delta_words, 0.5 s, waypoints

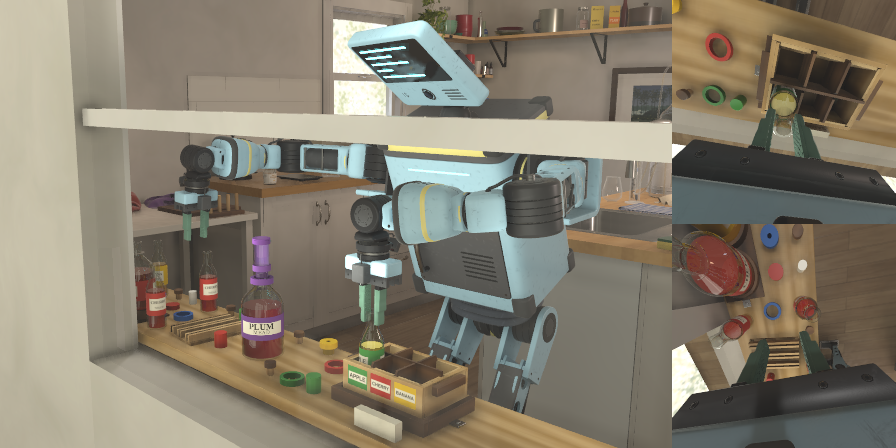R -382 365 1877, -7 100 5, 66 0 76, 44. L 74 426 1338, 0 100 -1, 70 0 -71, 25. Base. Camera 599, 0 18 98, 100 0 0

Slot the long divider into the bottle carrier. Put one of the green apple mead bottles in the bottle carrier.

R left 23 down 1 away 24 tipaway 1 tipleft 1 L down 6 tipaway 0 close 13 B500500500
